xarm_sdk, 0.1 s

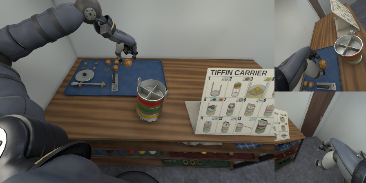R 208 -550 323, 35 -1 -94, 80 -52 30, 26, tips 15 26 124, 24 67 125, 6 67 125, -10 40 66, -21 39 59. L 480 294 245, 0 0 -100, -82 58 0, 20, tips 15 -23 125, 15 -71 126, 6 -44 66, -10 -41 60, -22 -41 54. Head 30 49. Camera 118 39 542, 57 33 -75, 50 -87 0
right.set_servo_cartesian([208.1, -549.7, 323.1, 162.0, -9.8, 59.9])
right.set_gripper_position(231)
right.move_thumb(15.1, 25.8, 124.0)
right.move_index(24.0, 66.7, 125.4)
right.move_middle(6.0, 67.1, 125.0)
right.move_ring(-10.1, 40.2, 66.1)
right.move_little(-21.2, 38.9, 59.2)
left.set_servo_cartesian([479.7, 294.1, 244.7, 180.0, 0.3, -125.1])
left.set_gripper_position(174)
left.move_thumb(15.3, -22.7, 124.6)
left.move_index(14.7, -70.8, 125.6)
left.move_middle(6.4, -43.9, 66.3)
left.move_ring(-10.0, -41.1, 59.6)
left.move_little(-21.9, -40.8, 54.0)
head.move(29.8, 48.6)

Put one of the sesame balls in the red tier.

right.set_servo_cartesian([207.9, -549.9, 323.1, 162.1, -9.9, 60.0])
right.move_thumb(15.0, 25.4, 123.8)
right.move_index(24.4, 66.2, 125.3)
right.move_middle(6.1, 66.8, 125.8)
right.move_ring(-10.1, 40.3, 66.0)
right.move_little(-21.2, 39.2, 59.0)
left.set_servo_cartesian([459.6, 242.8, 251.6, 180.2, 0.2, -127.9])
left.set_gripper_position(43)
left.move_thumb(15.2, -29.2, 123.5)
left.move_index(15.4, -64.2, 124.6)
left.move_middle(6.3, -43.9, 66.3)
left.move_ring(-10.1, -40.8, 60.1)
left.move_little(-21.4, -40.3, 54.5)
